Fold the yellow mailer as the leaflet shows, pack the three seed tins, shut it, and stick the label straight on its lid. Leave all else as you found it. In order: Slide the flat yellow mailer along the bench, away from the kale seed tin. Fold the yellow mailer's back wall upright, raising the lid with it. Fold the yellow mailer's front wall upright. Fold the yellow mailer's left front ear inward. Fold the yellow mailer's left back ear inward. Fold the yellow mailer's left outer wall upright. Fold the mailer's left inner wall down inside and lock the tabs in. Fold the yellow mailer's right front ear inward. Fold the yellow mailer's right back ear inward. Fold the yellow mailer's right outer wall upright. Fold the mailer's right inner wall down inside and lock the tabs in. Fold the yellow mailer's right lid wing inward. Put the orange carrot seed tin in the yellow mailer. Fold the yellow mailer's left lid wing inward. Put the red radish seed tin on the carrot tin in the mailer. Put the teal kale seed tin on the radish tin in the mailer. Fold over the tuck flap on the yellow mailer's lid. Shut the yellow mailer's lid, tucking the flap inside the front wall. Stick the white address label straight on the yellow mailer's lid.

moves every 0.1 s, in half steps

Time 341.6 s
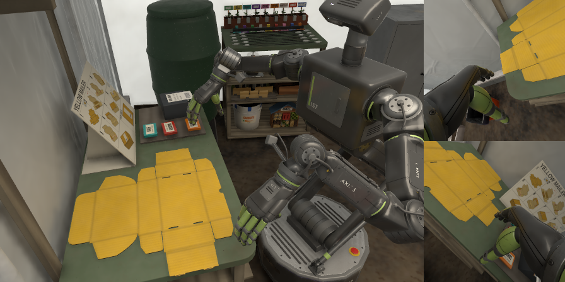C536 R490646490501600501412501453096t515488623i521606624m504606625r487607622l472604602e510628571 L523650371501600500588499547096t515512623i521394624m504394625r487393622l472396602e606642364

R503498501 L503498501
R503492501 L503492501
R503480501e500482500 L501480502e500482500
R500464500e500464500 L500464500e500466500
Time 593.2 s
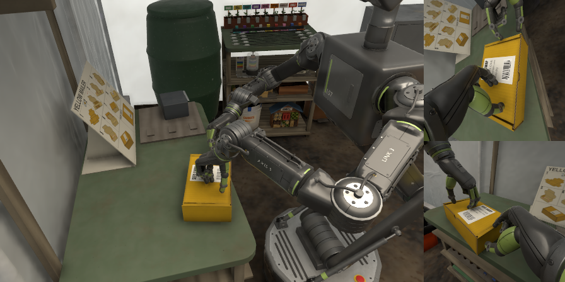C536 R501661458499578437414467461025t515519624i515574625m506544574r490540566l478539559e558644564 L496657413497598479560484421047t515485624i523426625m506421625r490460567l478461559e564615353

L535514498i503492501
L536516499i503492501
L536516499
L538516498i504492501
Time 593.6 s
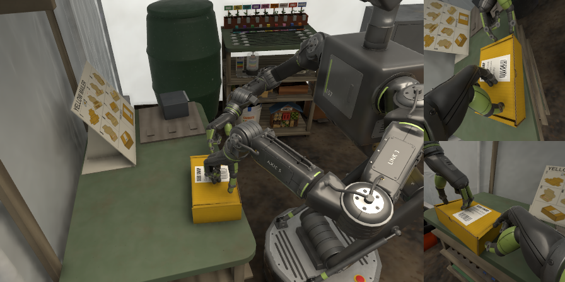C536 R501661459499578438414468461025t515519624i514574625m506544574r490540566l478539559e558644565 L502657413497598479560485421048t515485624i523423625m506421625r490460567l478461559e567615350

Ri499498500 L535518498
L523518498i504492501
hold
Li505495501
hold
Li506496501
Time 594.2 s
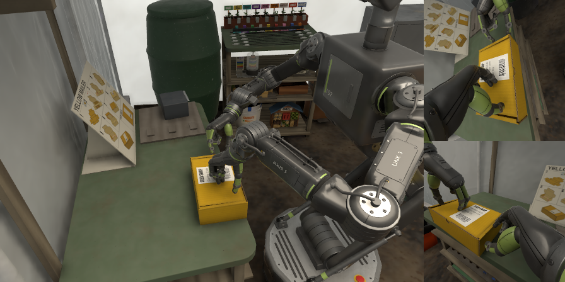C536 R501661459499578438414468461025t515519624i514574625m506544574r490540566l478539559e558644565 L505657412496598479560485422050t515485624i522420626m506421625r490460567l478461559e570615348

R497520495i500498500 L504518502
R488518494 L497518502
R484518494 L491516501
R483518493i499502501 L487516499
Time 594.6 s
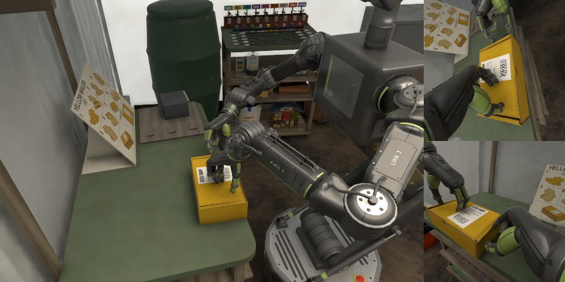C536 R498661458499578438414468461022t515519624i516568624m506544574r490540566l478539559e556644564 L503657413497598479560485421048t515486624i526424626m506421625r490460567l478461559e568615349

R482516491i498505501 L484516499
R482516491i498508502 L481514496i503491500
R479516490i498512502 L479512495i501488500
R482514491i498509501 L481512496i500487500
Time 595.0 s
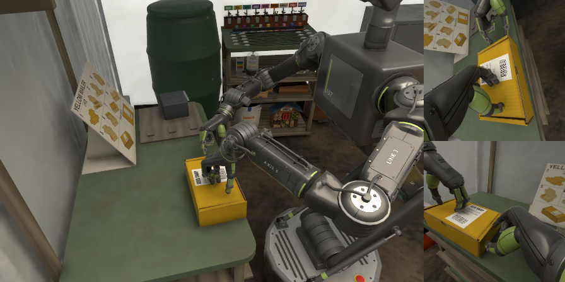C536 R494662457500579438413469461026t515519624i514577626m506544574r490540566l478539559e554644562 L499657412498598479559484421047t515486624i527426625m506421625r490460567l478461559e566615351

Ri499504500 Li500486500
Ri499499500 L497510499i500485501
Ri500496500 Li501484501
R502508496i501495500 Li500483501
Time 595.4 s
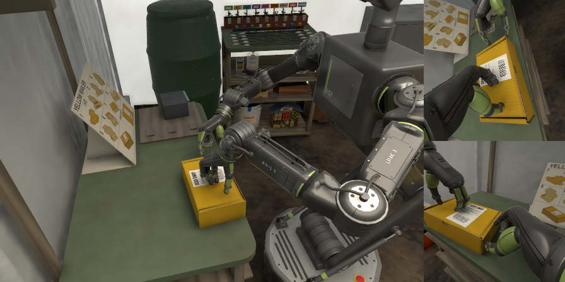C536 R493662457500579439413469461028t515519624i514581626m506544574r490540566l478539559e553644561 L499657412498598479559484421047t515485624i525425625m506421625r490460567l478461559e566615352

Ri501493500 Li500483501
Ri501492500 Li499482501
Ri501491500 Li499481500
Ri501490499 Li499480500
R502504499i502489499 Li499479500
R501488509i502488499 Li499478500
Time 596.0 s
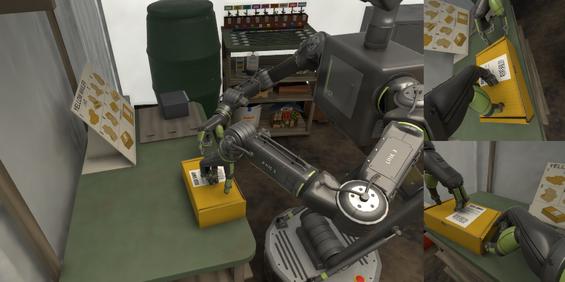C536 R493662457500579439413470461025t515519624i515575626m506544574r490540566l478539559e552643561 L499657412498598479558484421048t515485624i523424625m506421625r490460567l478461559e566615351

R497466524i502490499 L498506501
R492438542503500501500i501496499 L506496501497496499500i500481499
R491424557505498507500i499504500 L514486503497492499500i501486499e499486496
R488424564508496519500i499506501 L524482510499480498500i501495499
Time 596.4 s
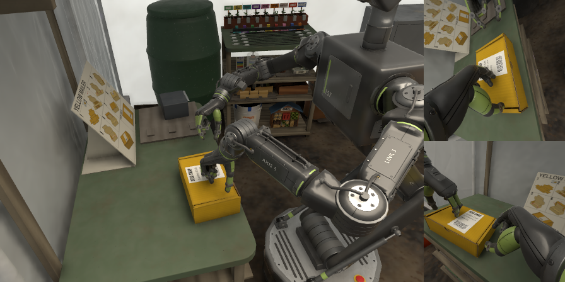C536 R490649468498581441414468459023t515519624i516571625m506544574r490540566l478539559e552635569 L500655413500598478562483424058t515486624i523403625m506421625r490460567l478461559e566614351

R488432564515496529500 L534484518499472498500i501509501
R489442561517496532500 L539496524500476500500i501515501
R487450555516496533500 L535508522500486500500i500514500
R491462543514496527500 L521516512500494500500
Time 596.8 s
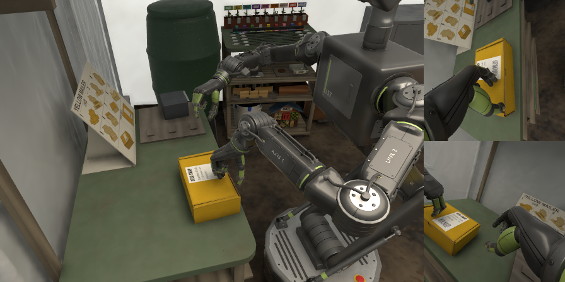C536 R487637481480585451425454452024t515519624i515574626m506544574r490540566l478539559e555622578 L507656417503598478573483434051t515486624i524418625m506421625r490460567l478461559e566614351

R493472529511498519500 L509520503i500504500
R497484514 L503518501
L502516499
hold
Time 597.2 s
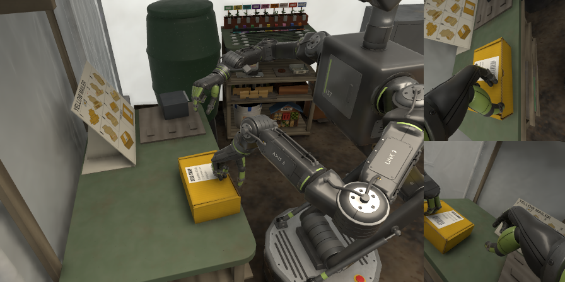C536 R486634484475585453428451450024t515519624i515574626m506544574r490540566l478539559e557618581 L507658418502598479573485434048t515485624i523423625m506421625r490460567l478461559e567616351

R501500497
L505514494i501497500
Li501496501
Li501496501
Li501496501
Li501495501
hold
R502498496 Li501494501
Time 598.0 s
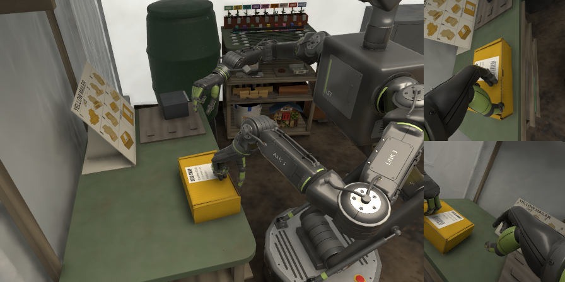C536 R486635484475585453428451450024t515519624i515574626m506544574r490540566l478539559e557618581 L507658418502598480573485434048t515485624i523423625m506421625r490460567l478461559e567616350

hold
R502498496 Li502494501
hold
Li502493501
hold
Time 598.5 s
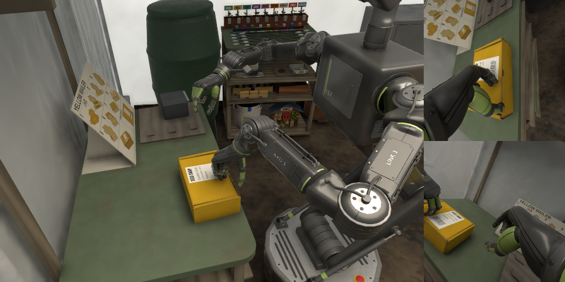C536 R486635483475585453428451450024t515519624i515574626m506544574r490540566l478539559e557619581 L507658418502598480573485434049t515485624i524422625m506421625r490460567l478461559e567616350

L505508497
L503494498i501492501
L496488505
L484488519
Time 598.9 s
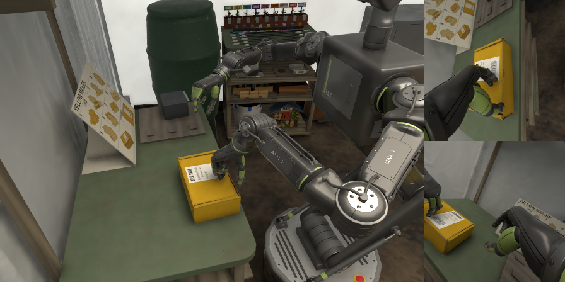C536 R486635483475585453428452450024t515519624i515574626m506544574r490540566l478539559e557619581 L506656419503598479573483434052t515485624i525415626m506421625r490460567l478461559e566615351

L483496521i500503500
L491508511i499506499
L498514501
L503516498
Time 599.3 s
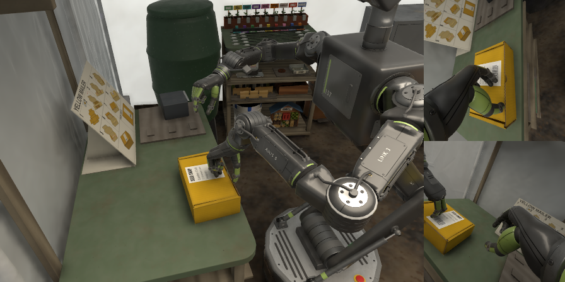C536 R486635484475585453428451450024t515519624i515574626m506544574r490540566l478539559e557619581 L504657422503598479573484434050t515485624i524420625m506421625r490460567l478461559e563616354

L504518495
hold
Li500501501
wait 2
R506496501t500496500i500504500 L506500491t500505500i501494501m500495500
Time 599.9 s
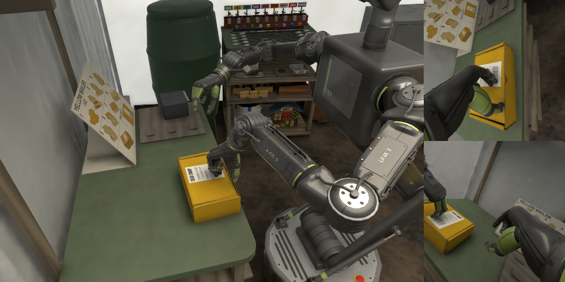C536 R486635484475585453428451450024t515519624i515574626m506544574r490540566l478539559e557619581 L504657422501598480573485433049t515485624i523422625m506421625r490460567l478461559e563616354

R512496504t500484500i500516500 L508480490t500517500i500483500m500483500
R515496507t500473500i500527499 L507450485t500525499i500472498m500474500
R515494507t500476499i500523498 L510426479498496501500t500521498i500480498m500479500e500458486
R516494509t500484498i500515498 L519434457505488507500i500493500
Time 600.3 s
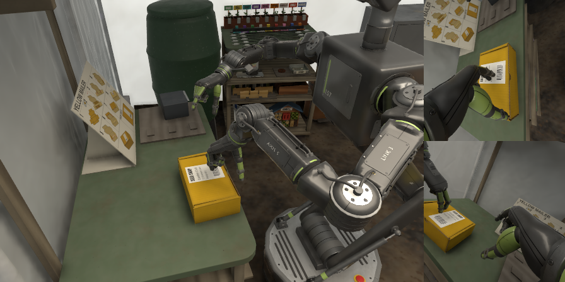C536 R488634485475585453428451450062t515494625i515599625m506544574r490540566l478539559e559616583 L505648419503598479574483435096t515509624i524395624m506397625r490460567l478461559e563611352

R516496506 L529456436511480512500i500499500
R515496504 L532478424515476514500t500501500
R515494504 L531488422515474514500
R515494507 L528492425515474514500
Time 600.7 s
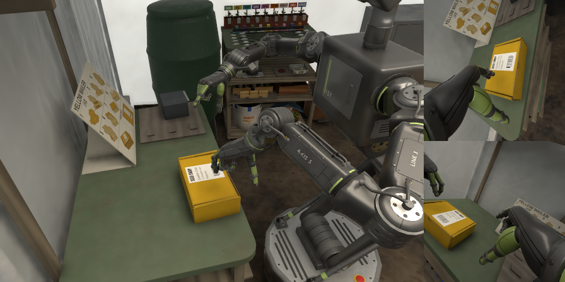C536 R491634487475585453428451450072t515488623i515606624m506544574r490540566l478539559e562613585 L511642404496599488585497447096t515513623i524394624m506394625r490460567l478461559e580610340

R513496508 L528490425516474516500
R508498504 L527490423516474516500
L527490423516474516500
L524488422516474516500
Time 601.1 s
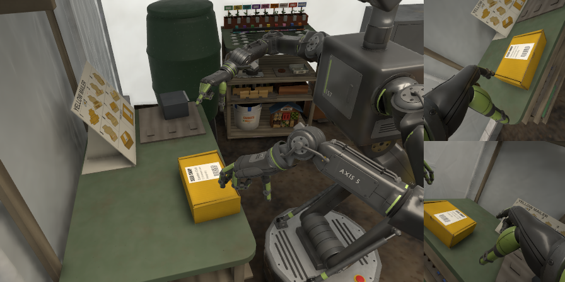C536 R493633488475585453428451450072t515488623i515605624m506544574r490540566l478539559e563611586 L516640388485599498593513466096t515512623i524394624m506394625r490460567l478461559e602607331

L523486424515474514500
L520488435512478511500
L516492453508484509500
L509494474505492507500
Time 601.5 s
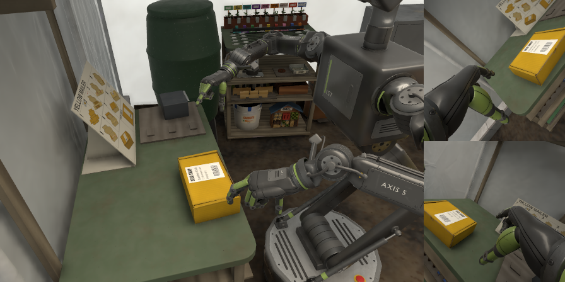C536 R493633488475585453428451450072t515488623i515605624m506544574r490540566l478539559e563612586 L520638374476597503595525483096t515512623i524394624m506394625r490460567l478461559e620600329

hold
hold
hold
hold
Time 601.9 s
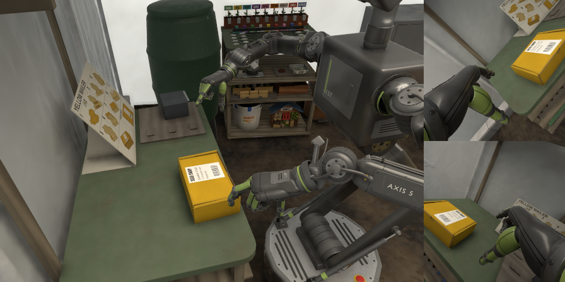C536 R493633488475585453428452450072t515488623i515605624m506544574r490540566l478539559e563612586 L521638373474597504595526484096t515512623i524394624m506394625r490460567l478461559e622599329

hold
R502498503 L500500500
hold
L500500500
hold
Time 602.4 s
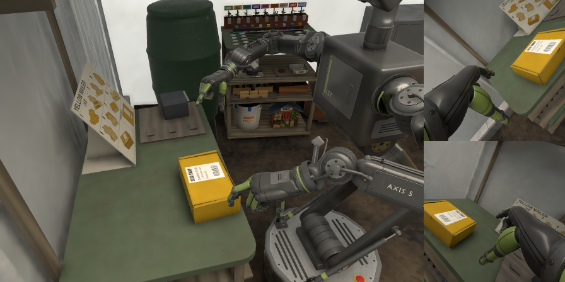C536 R493633488475585453428451450072t515488623i515605624m506544574r490540566l478539559e563611586 L520638373474597504595526484096t515512623i524394624m506394625r490460567l478461559e621600329

hold
hold
hold
hold
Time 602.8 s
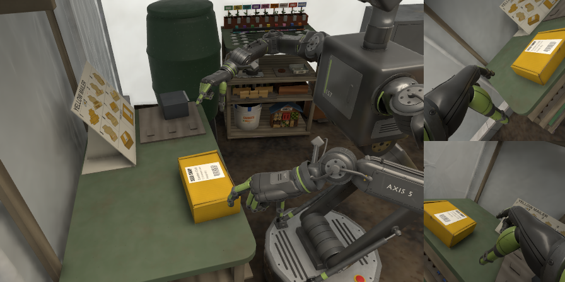C536 R493633488475585453428451450072t515488623i515605624m506544574r490540566l478539559e563611586 L520638373474597504595526484096t515512623i524394624m506394625r490460567l478461559e621600329

hold
hold
hold
hold
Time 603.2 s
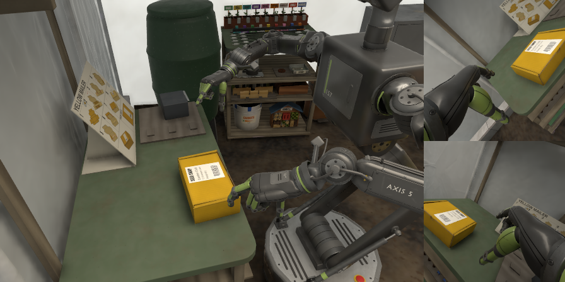C536 R493633488475585453428452450072t515488623i515605624m506544574r490540566l478539559e563611586 L520638373474597504595526484096t515512623i524394624m506394625r490460567l478461559e621600329

done
